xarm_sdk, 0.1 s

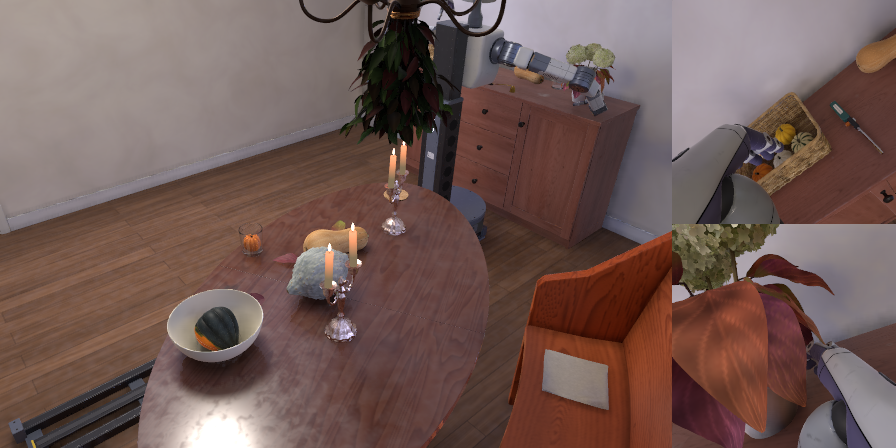R 635 -338 41, 28 89 -36, 95 -19 26, 96, tips 15 -31 112, 21 123 112, 4 125 113, -12 124 110, -29 120 89. L 388 490 363, 0 0 -100, -100 0 0, 96, tips 15 12 123, 21 -106 124, 4 -106 125, -13 -107 122, -28 -104 102. Base. Camera -2201 -1812 1045, 52 67 -53, 79 -61 0
right.set_servo_cartesian([634.7, -338.1, 40.5, 144.2, -63.4, 111.5])
right.set_gripper_position(850)
right.move_thumb(14.8, -31.0, 111.8)
right.move_index(21.0, 123.2, 112.2)
right.move_middle(4.0, 124.6, 113.2)
right.move_ring(-12.3, 124.5, 109.8)
right.move_little(-29.1, 120.2, 89.1)
left.set_servo_cartesian([387.8, 489.9, 363.5, -180.0, 0.0, -90.1])
left.set_gripper_position(850)
left.move_thumb(15.0, 12.0, 123.1)
left.move_index(21.1, -105.6, 124.2)
left.move_middle(4.0, -106.2, 125.3)
left.move_ring(-12.6, -106.9, 121.5)
left.move_little(-28.1, -104.4, 102.2)
base.move(0.0, 0.0, 0.0)

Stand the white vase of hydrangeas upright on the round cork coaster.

right.set_servo_cartesian([635.9, -339.2, 40.5, 144.2, -63.4, 113.0])
right.move_thumb(14.8, -28.6, 113.3)
right.move_index(21.5, 122.7, 113.0)
right.move_middle(4.0, 122.8, 114.6)
right.move_ring(-12.3, 121.1, 112.7)
right.move_little(-28.1, 117.4, 92.0)
base.move(-0.1, 0.0, 0.0)
